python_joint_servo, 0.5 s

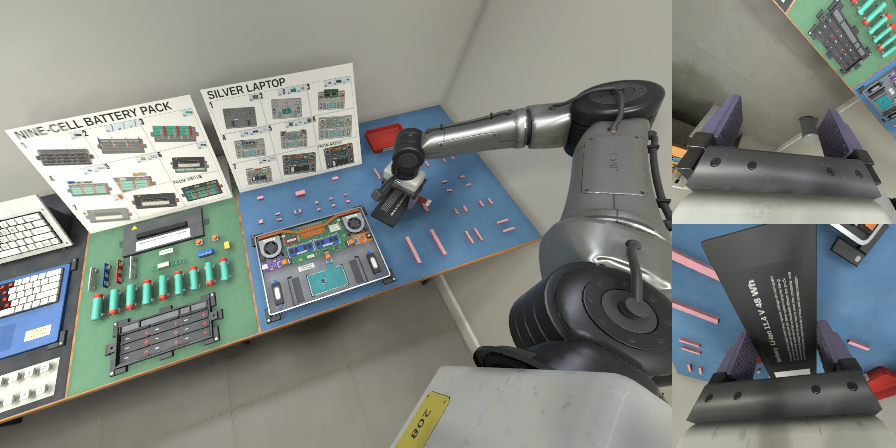R joints 79 84 -108 112 80 -69 -65, 350 -485 76, -10 -1 -100, 99 9 -10, 74. L joints 125 60 -111 93 107 -98 31, 512 403 416, 0 0 -100, 0 -100 0, 94. Torso joints 383. Base. Head -48 62. Camera 203 -48 693, 31 -35 -88, -74 -67 0
right.servo_j([1.383, 1.473, -1.892, 1.954, 1.390, -1.203, -1.141])
right.gripper.move(0.074)
left.servo_j([2.178, 1.045, -1.946, 1.624, 1.874, -1.714, 0.545])
left.gripper.move(0.094)
torso.move(0.383)
base.move(0.000, 0.000, 0.000)
head.move(-0.838, 1.081)

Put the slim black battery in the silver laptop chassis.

right.servo_j([1.423, 1.351, -1.952, 2.160, 1.231, -1.222, -1.545])
right.gripper.move(0.066)
left.servo_j([2.176, 1.045, -1.946, 1.626, 1.872, -1.711, 0.546])
torso.move(0.385)
head.move(-0.837, 1.081)
